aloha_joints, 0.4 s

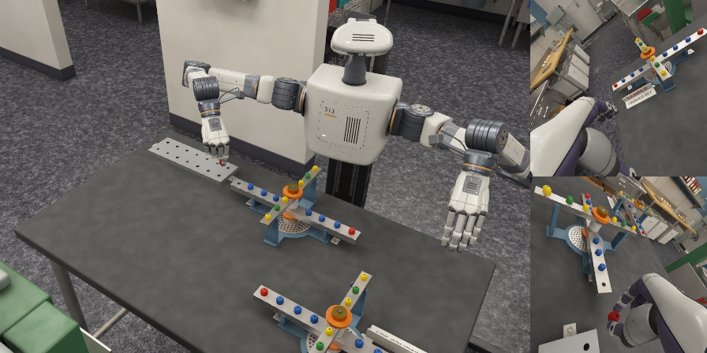R joints 112 86 -90 125 105 -69 -1, 420 -293 106, 1 1 -100, 74 68 1, 5, tips 15 32 124, 16 61 125, 6 45 64, -10 42 57, -22 41 52. L joints 96 64 -58 95 77 -95 27, 557 383 212, 0 0 -100, -100 0 0, 96, tips 15 12 123, 21 -106 124, 4 -106 125, -13 -107 122, -28 -104 102. Torso joints 544. Base. Camera 1465 308 971, -73 -32 -61, -41 91 2
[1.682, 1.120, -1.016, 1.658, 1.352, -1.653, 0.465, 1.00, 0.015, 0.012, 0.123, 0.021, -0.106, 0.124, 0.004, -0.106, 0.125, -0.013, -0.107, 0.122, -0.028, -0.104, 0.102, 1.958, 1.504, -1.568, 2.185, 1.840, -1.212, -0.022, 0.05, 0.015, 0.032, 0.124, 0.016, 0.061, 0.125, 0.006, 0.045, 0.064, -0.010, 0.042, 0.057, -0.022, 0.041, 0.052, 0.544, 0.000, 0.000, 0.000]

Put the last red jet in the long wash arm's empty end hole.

[1.681, 1.121, -1.017, 1.661, 1.352, -1.652, 0.468, 1.00, 0.015, 0.012, 0.123, 0.021, -0.106, 0.124, 0.004, -0.106, 0.125, -0.013, -0.107, 0.122, -0.028, -0.104, 0.102, 1.974, 1.305, -1.676, 2.202, 1.707, -1.081, 0.192, 0.00, 0.016, 0.039, 0.122, 0.017, 0.053, 0.123, 0.006, 0.045, 0.064, -0.011, 0.042, 0.057, -0.021, 0.041, 0.052, 0.545, 0.000, 0.000, 0.000]
